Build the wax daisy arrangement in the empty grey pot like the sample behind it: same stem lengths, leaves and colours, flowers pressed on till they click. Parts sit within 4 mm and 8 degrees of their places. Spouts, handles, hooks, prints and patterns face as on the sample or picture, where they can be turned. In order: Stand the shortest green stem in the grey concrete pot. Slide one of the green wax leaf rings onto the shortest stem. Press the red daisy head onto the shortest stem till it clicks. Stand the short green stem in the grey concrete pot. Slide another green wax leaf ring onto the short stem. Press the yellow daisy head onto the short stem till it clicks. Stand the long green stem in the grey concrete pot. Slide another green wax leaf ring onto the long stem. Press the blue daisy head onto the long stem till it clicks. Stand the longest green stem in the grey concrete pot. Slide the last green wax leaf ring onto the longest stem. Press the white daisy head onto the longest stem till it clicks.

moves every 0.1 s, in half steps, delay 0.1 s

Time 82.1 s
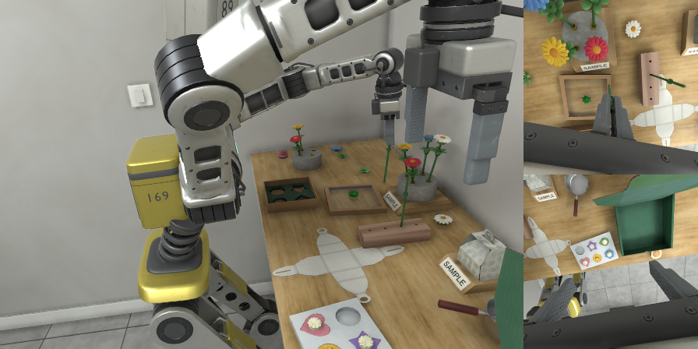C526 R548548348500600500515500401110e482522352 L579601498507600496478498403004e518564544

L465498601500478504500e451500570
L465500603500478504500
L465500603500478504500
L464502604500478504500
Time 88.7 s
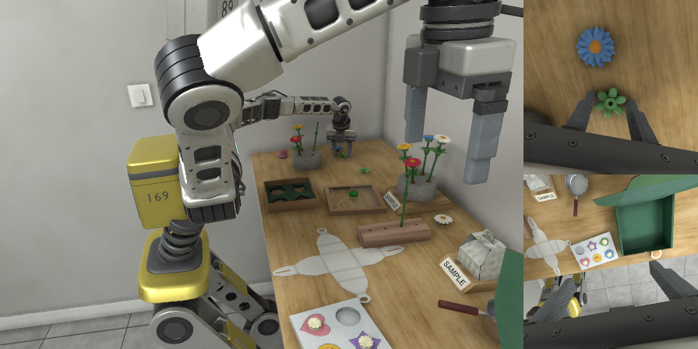C526 R548548348500600500515500401110e482522352 L568655600506598516594500465046e498589567

hold
L500500500500500500497
hold
L500500500500500500497
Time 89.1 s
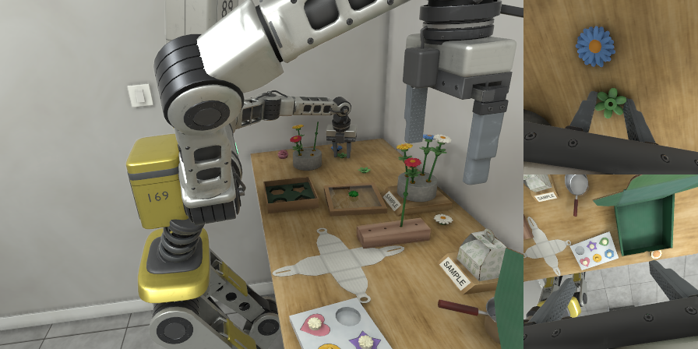C526 R548548348500600500515500401110e482522352 L568656600506598516594500465040e498589567

hold
L498496501
L500482500
L500462500500502500500
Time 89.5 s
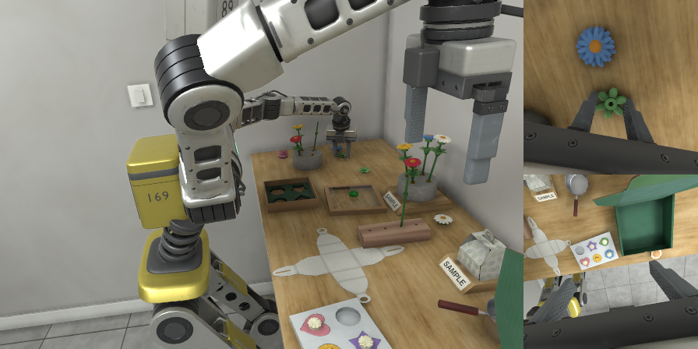C526 R548548348500600500515500401110e482522352 L568654600506598516594500465038e498588567

L496432497496510502500
L492406497496520505500
L487394497494528505500
L487392496493532508500
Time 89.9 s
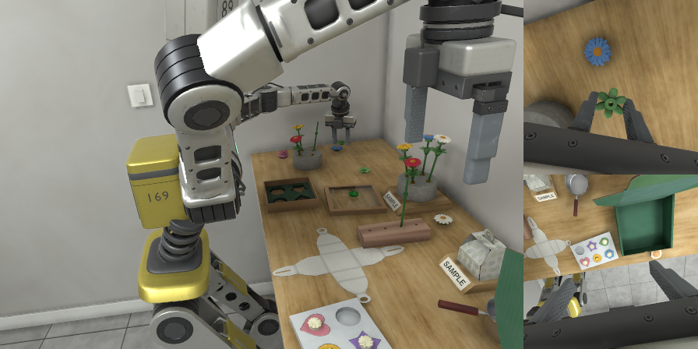C526 R548548348500600500515500401110e482522352 L567636600505599513588501453038e496581569

L487392496491534509500
L483394493491534509500
L466402491491536509500e494452501
L447416489491538509500
